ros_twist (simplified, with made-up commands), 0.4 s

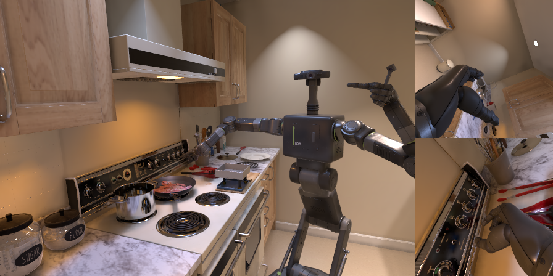R 374 -725 161, 52 -78 -35, -85 -46 -24, 17, tips 15 24 124, 16 70 125, 6 43 75, -10 40 66, -21 39 59. L 394 371 578, 83 -53 17, -55 -83 11, 96, tips 15 12 123, 21 -106 124, 4 -106 125, -13 -107 122, -28 -104 102. Base. Camera 1384 686 567, -65 -74 -16, -75 66 -4

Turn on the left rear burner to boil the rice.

right_twist: {linear: {x: -0.111, y: -0.185, z: -0.053}, angular: {x: -0.51, y: 0.24, z: -0.13}}
right_gripper: {position: 0.017}
right_thumb: {thumb_x: 0.000, thumb_y: 0.000, thumb_z: 0.000}
right_index: {index_x: 0.000, index_y: 0.000, index_z: 0.000}
right_middle: {middle_x: 0.000, middle_y: 0.000, middle_z: 0.000}
right_ring: {ring_x: 0.000, ring_y: 0.000, ring_z: 0.000}
right_little: {little_x: 0.000, little_y: 0.000, little_z: 0.000}
left_twist: {linear: {x: -0.001, y: -0.001, z: 0.001}, angular: {x: 0.00, y: 0.00, z: 0.00}}
left_gripper: {position: 0.096}
left_thumb: {thumb_x: 0.000, thumb_y: 0.000, thumb_z: 0.000}
left_index: {index_x: 0.000, index_y: 0.000, index_z: 0.000}
left_middle: {middle_x: 0.000, middle_y: 0.000, middle_z: 0.000}
left_ring: {ring_x: 0.000, ring_y: 0.000, ring_z: 0.000}
left_little: {little_x: 0.000, little_y: 0.000, little_z: 0.000}
cmd_vel: {linear: {x: 0.000, y: 0.000}, angular: {z: 0.000}}
